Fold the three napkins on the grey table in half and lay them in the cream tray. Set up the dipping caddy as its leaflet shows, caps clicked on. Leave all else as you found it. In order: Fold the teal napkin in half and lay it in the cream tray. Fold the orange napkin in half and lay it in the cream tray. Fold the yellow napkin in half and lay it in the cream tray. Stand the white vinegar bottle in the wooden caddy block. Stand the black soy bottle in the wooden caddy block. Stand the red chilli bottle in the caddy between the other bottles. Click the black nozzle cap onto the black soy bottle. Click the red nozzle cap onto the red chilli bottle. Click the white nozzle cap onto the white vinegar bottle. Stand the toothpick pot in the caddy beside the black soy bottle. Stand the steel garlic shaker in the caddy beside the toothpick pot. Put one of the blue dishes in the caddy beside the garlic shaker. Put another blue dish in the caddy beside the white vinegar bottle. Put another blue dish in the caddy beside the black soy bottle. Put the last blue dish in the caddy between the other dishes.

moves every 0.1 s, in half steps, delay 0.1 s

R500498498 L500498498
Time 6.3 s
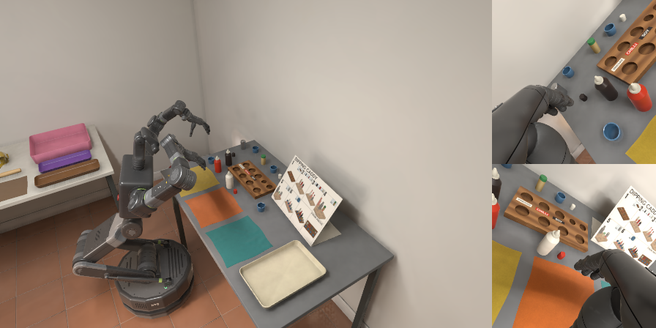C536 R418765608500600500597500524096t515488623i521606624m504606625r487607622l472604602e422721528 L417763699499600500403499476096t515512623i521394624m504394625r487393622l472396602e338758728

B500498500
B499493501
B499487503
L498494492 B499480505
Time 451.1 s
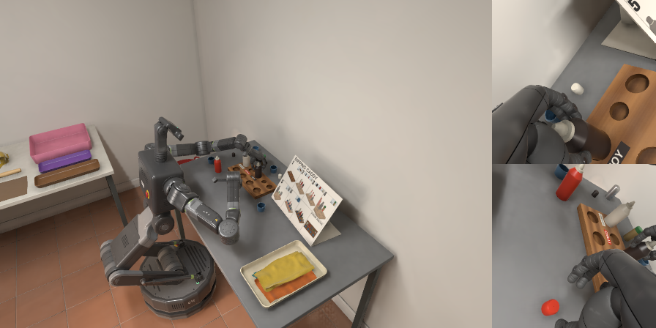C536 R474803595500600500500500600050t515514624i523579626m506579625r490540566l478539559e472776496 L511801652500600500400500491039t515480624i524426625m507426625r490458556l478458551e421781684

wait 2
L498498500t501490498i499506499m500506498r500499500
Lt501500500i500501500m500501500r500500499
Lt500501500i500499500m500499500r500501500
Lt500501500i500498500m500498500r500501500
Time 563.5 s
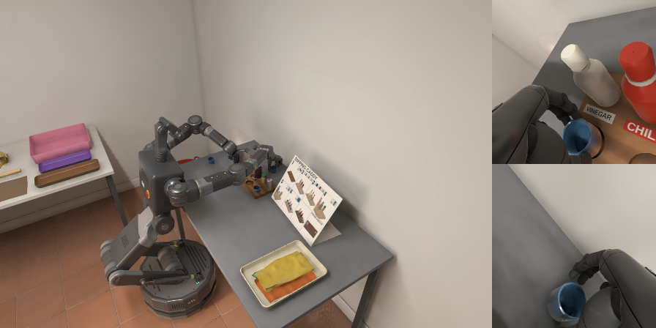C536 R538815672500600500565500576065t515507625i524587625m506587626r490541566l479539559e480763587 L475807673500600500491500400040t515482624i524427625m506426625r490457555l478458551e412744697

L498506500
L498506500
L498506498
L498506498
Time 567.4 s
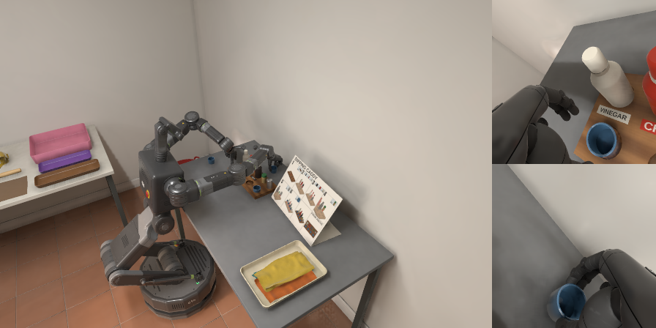C536 R538815672500600500565501576042t515516624i524573625m506574625r490541566l479539559e480763587 L469802676500600500487500401065t515493624i524413626m506413625r490459566l479460559e408738699

Ri499492499m500492498r500500497 L407492553500510500500
Rt501519496i499490498m500490497r500500497l501501498 L411498552500510500500
Rl500500498 L416502553500508502500
Rr500500497l500500498 L416504553500508502500
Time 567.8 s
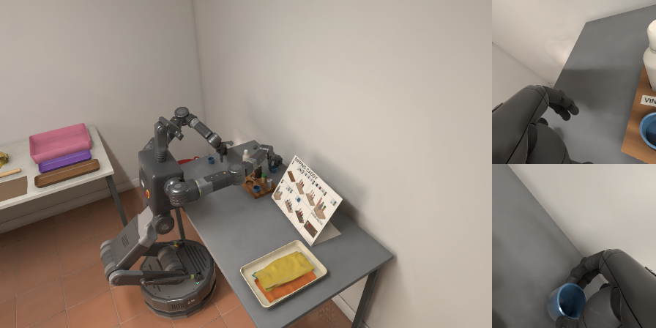C536 R537815672500600499565501576040t515518624i524573625m506574625r490540562l479540556e480763587 L452801687501600500480500402065t515493624i523413626m506413625r490459566l479460559e390736711

Rm500490498r500500497l500500498 L419506553500506502500
L423512550500506500500e404516529
Rr500501497l500501498 L430528544500506500500
L440546536500506500500t500499500
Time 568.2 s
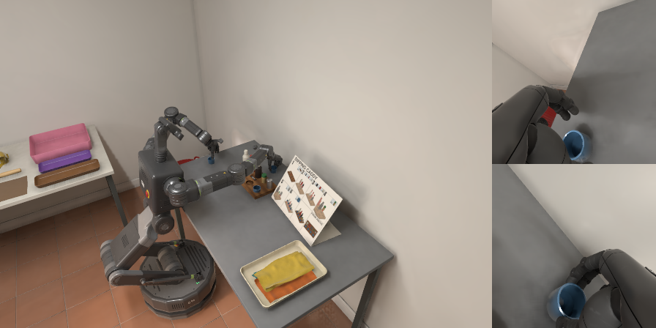C536 R537815672500600499565501576040t515518624i524573625m506574625r491541558l479540553e480763587 L435804699501600500475500403065t515493624i523413626m506413625r490459566l479460559e366740721

R499494496 L462554521m500501500
R499490496r499501499l500501499 L483550508m500501500
R499482496 L498534498i500501500
R499472496 L502520498
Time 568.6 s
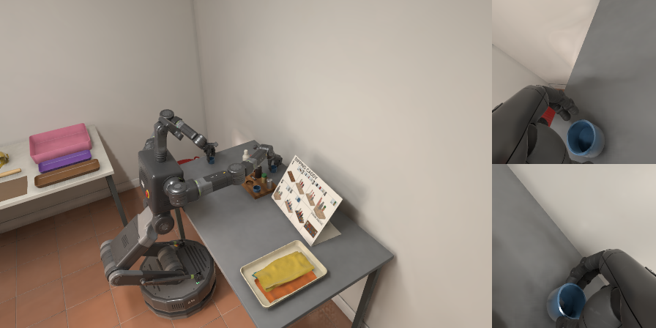C536 R538814672500600499565500576040t515518624i524573625m506574625r490542557l478541552e480762587 L431813702500600500474500403064t515493624i523413626m506413625r490459566l479460559e361745722

R499460494 L500508498
R501448487500502500500e502468491
R509432467500510500500
R517422445500518500500
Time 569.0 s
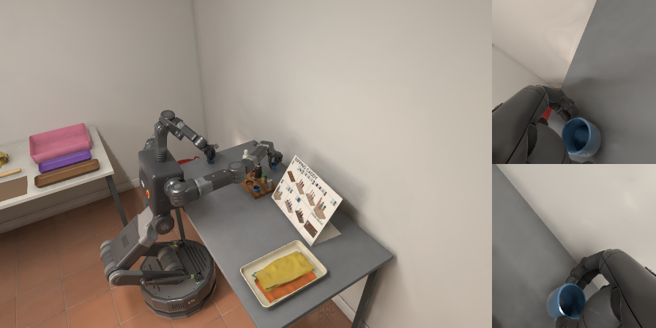C536 R538806671500600499565500576040t515518624i524573625m506574626r490542556l478541551e480759586 L431815702500600500474500403064t515493624i523414626m506413625r490459566l479460559e362747723

R516428431502524500500
R508442426500528500500
R495456419500532500500
R479464414500534500500 L500498498
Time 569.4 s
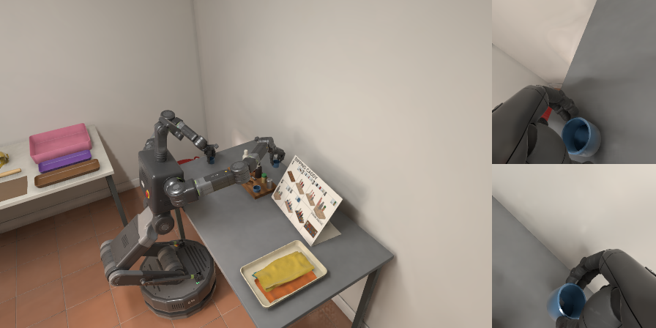C536 R540794658500600500577500564040t515518624i524573625m506574626r490542556l478541551e485750574 L431815702500600500474500403064t515493624i523414626m506413625r490459566l479460559e362747723

R464472412500536502500e514458413
R453480418500536502500
R446488432498536502500
R443496447498536500500
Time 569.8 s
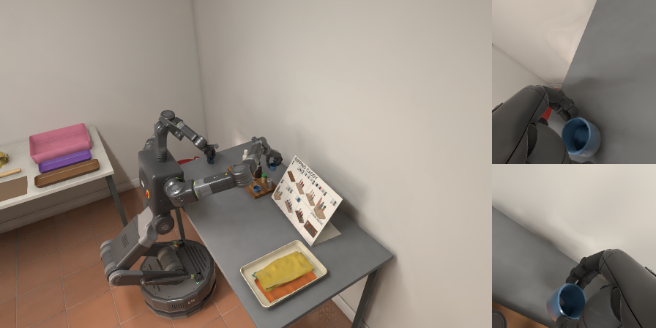C536 R532789641500600500591500541040t515518624i524573625m506574626r490542556l478541551e488740554 L431815702500600500474500403064t515493624i523414626m506413625r490459566l479460559e362747723

R441498456498536500500
R440498460498536500500
R440498462498536502500e494478493
R441498464500536502500
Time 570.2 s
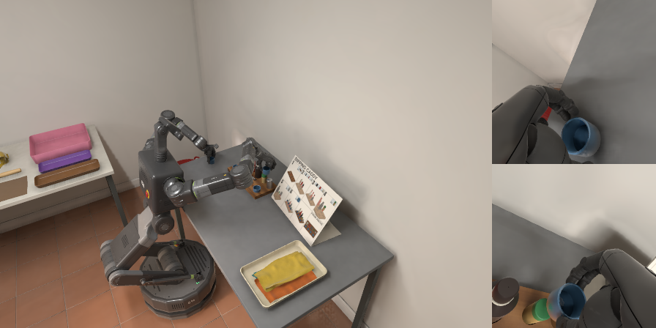C536 R522789634501600500598499521040t515518624i524573625m506574626r490542556l478541551e488738550 L431815702500600500474500403064t515493624i523414626m506413625r490459566l479460559e362747723

R438504469500536502500
R435512475498536500500
R431522484498536500500t500518497r500501499
R433530492498536500500
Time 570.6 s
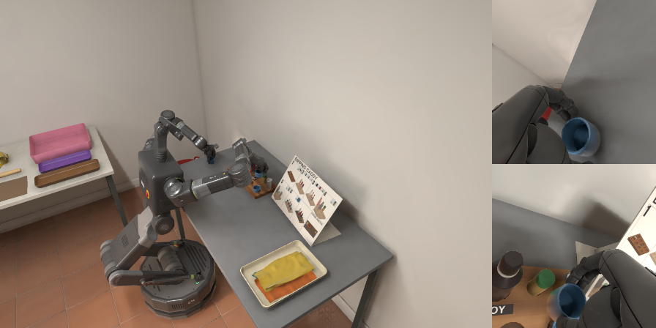C536 R509791629501600500600499494040t515518624i524573625m506574626r490542556l478541551e487735551 L431815702500600500474500403064t515493624i523414626m506413625r490459566l479460559e362747723

R440536505498534502500e495504552
R450540515498534502500
R464546531498530502500
R474550539500524500500
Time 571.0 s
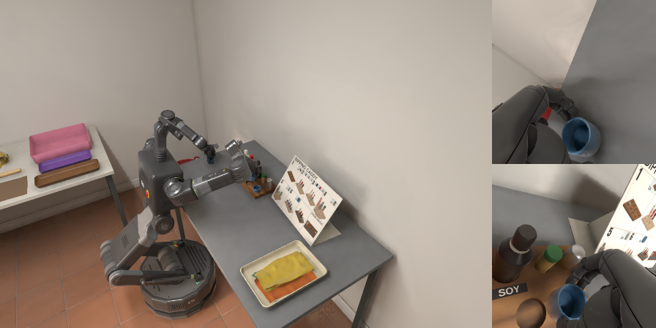C536 R500798631500600500597500474040t514518624i524572625m506574625r490543556l478541551e486736558 L431815702500600500474500403064t515493624i523414626m506413625r490459566l479460559e362746723

R486542530500514500500
R493530514
R498516502
R500510498
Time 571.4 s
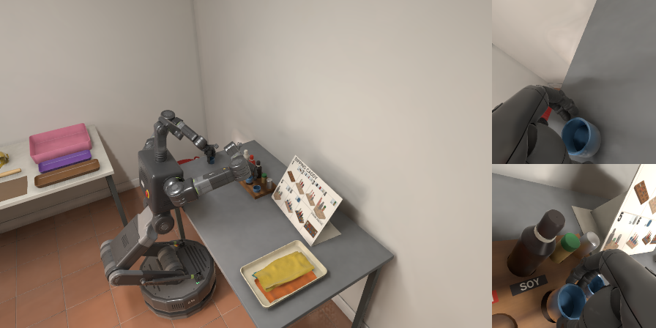C536 R497806636500600500594500465040t514518624i524572625m506574625r490543556l478541551e485741568 L431815702500600500474500403064t515493624i523414626m506413625r490459566l479460559e362747723

hold
hold
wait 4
R502496498 L499496496
hold
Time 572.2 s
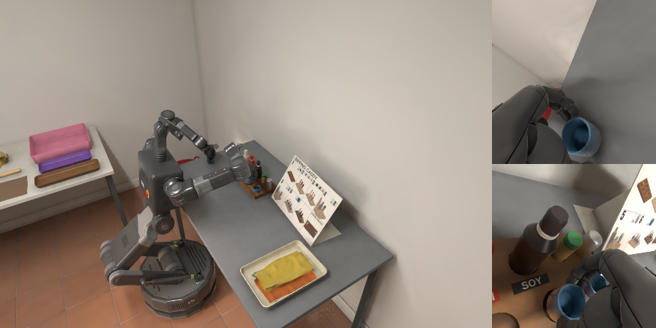C536 R497807636500600500594500466040t514518624i524572625m506574625r490543556l478541551e485742568 L431815702500600500474500403064t515493624i523414626m506413625r490459566l479460559e362747723

Rt502519496
hold
hold
R502500498
R502502498
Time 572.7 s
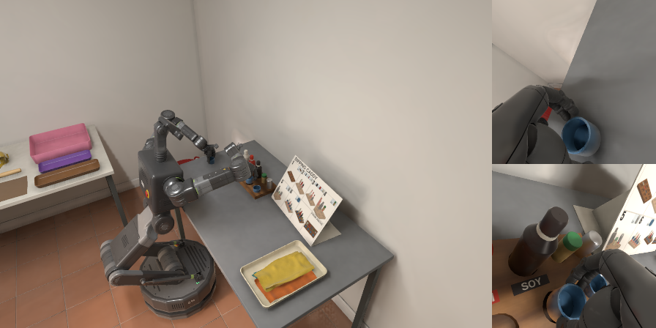C536 R497807636500600500594500466040t515518624i524572625m506574625r490543556l478541551e485742568 L431815702500600500474500403064t515493624i523414626m506413625r490459566l479460559e362746723

R502504498
R502506498
R502506498
R499506496
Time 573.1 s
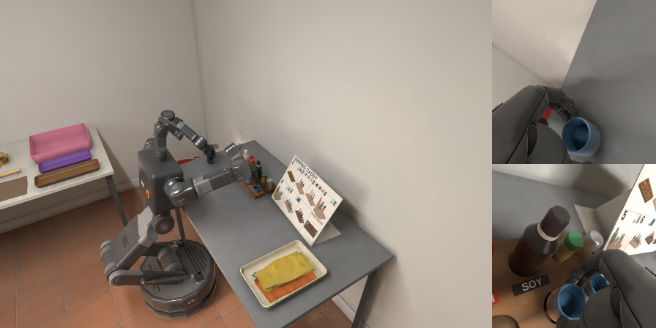C536 R498808636500600500594500466040t515518624i524572625m506574625r490543556l478541551e485742568 L431815702500600500474500403064t515493624i523414626m506413625r490459566l479460559e362746723

R497506497
R497508497
R500510498
R500510498
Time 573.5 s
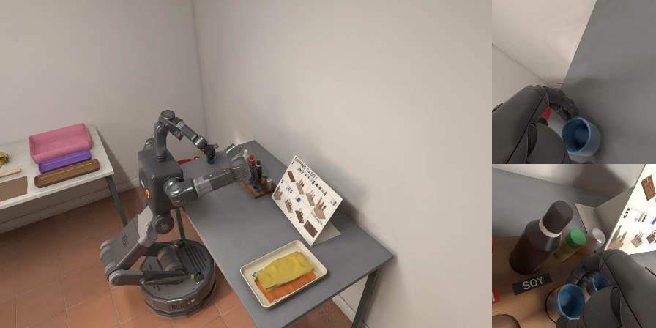C536 R498809636500600500594500466040t515518624i524572625m506574625r490543556l478541551e486743568 L431815702500600500474500403064t515493624i523414626m506413625r490459566l479460559e362746723

R500510498
R500508498e499500504
R500506498
R500502498
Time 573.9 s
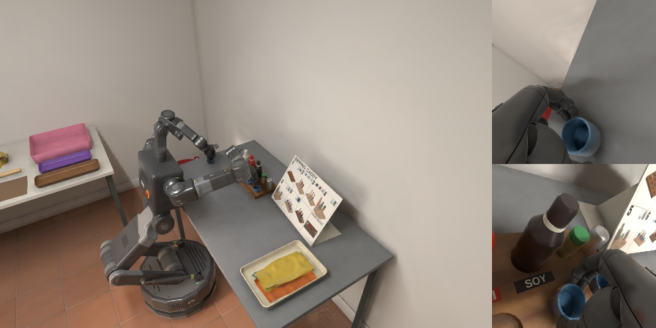C536 R498812636500600500594500466040t515518624i524572625m506574625r490543556l478541551e486744569 L431815702500600500474500403064t515493624i523414626m506413625r490459566l479460559e362747723

hold
hold
hold
Rt502514498i499493499m500492498
Rt501505500i499498500m500497500
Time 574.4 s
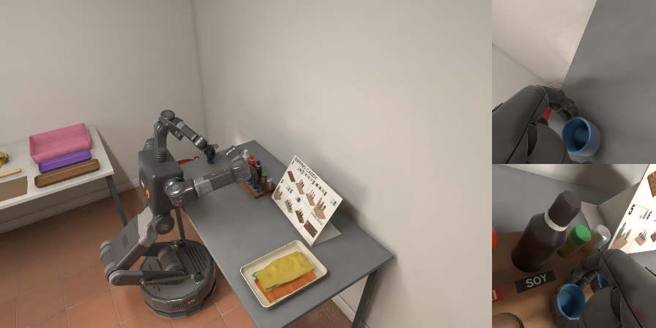C536 R498812636500600500594500466040t515518624i524572625m506574625r490543556l478541551e486744569 L431815702500600500474500403064t515493624i523414626m506413625r490459566l479460559e362747723

Rt500499500i500501500m500501500
Rt499499500i500501500
Rt499499500i500502500m500502500
Rt500498500i500502500m500503500
Rt500495500i500507500m500507500r500499501l500499501
Rt500493500i500509500m500509500r500497503l500499504
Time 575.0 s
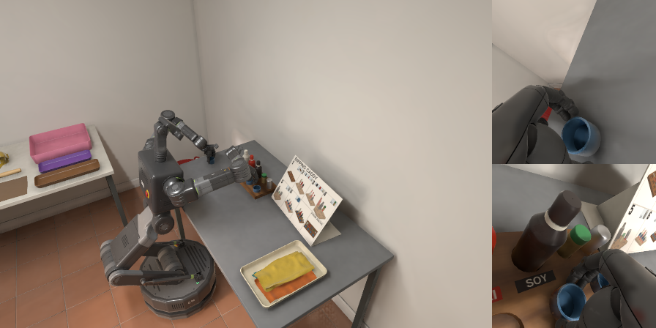C536 R498812636500600500594500466049t515514624i524577626m506578626r490542556l478541551e486744569 L431815702500600500474500403064t515493624i523414626m506413625r490459566l479460559e362747723

Rt500495500m500506500r500498506l500499503
Rt500498500r500499504l501499506
Rr500500503l501499504
Rr500500502l501499504
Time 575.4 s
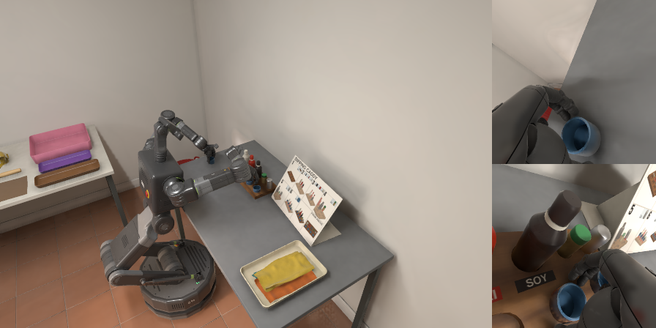C536 R498812636500600500594500466060t515509624i524584626m506584626r490540561l478540557e486744569 L431815702500600500474500403064t515493624i523414626m506413625r490459566l479460559e362747723

Rr500500502
Rr500500502
Rr500500502
Rr500500502
Rr500500502
hold
R500496498 L500498498t500495500i500505500m500506500
R500490498 L500496502t500489500i500510500m500511500
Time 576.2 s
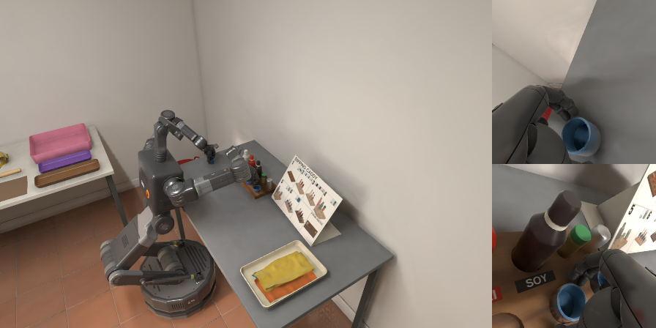C536 R498812636500600500594500466060t515509624i524584626m506584626r490540566l479539559e486744569 L431815702500600500474500403062t515492624i523415626m506415625r490459566l479460559e362747723

R500480498i499501500m500501500 Lt500489500i500511500m500512500
R499470496 Lt500489500i500512500m500512500
R497460495t500499500i500502500m500502500 Lt500496500i500506500m500505500
R496450491500498500500 Lt500498499i500502499m500501499
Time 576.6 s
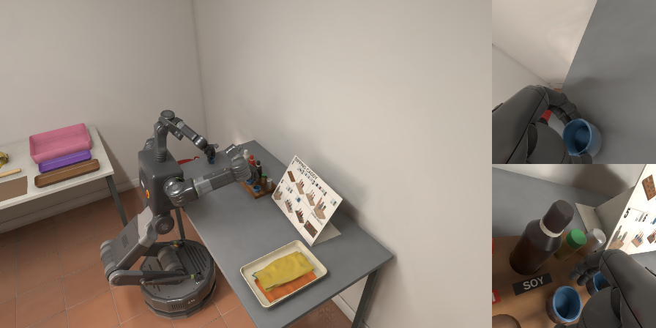C536 R498809636500600500594500466060t515509624i523585626m506585626r490540566l479539559e486743569 L431815702500600500474500403042t515483625i524426626m506426626r490459566l479460559e362747723

R490444472500492500500t500497500i500503500m500502500 Lt501490498i499504499m500503498r500500498l500500499
R483442442500482500500i500502500e505460431 Lt502482496i499507498m500507497r500500497l501500497
R480444418500474500500t500497500i500503500m500503500 Lt502481497i499508499m500508498
R484446407500470500500 Lt501481496i499511498m500510497r500500497
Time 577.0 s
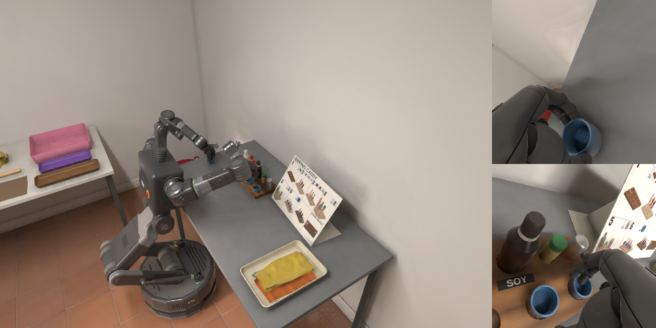C536 R495797627500600500597500475066t515506624i524588626m506587626r490540566l479539559e486735557 L431815702500600500474500403041t515482624i524426625m506426625r490459563l479460557e362747723

R488452408500470500500t500497500i500502500m500503500 Lm500510498r500500497l500500498
R497456411500472500500 Ll500500498
R503458409498472502500t500498500i500502500m500502500 Lr500500497l500500498
R507458410498472502500e479500378 Ll500499498
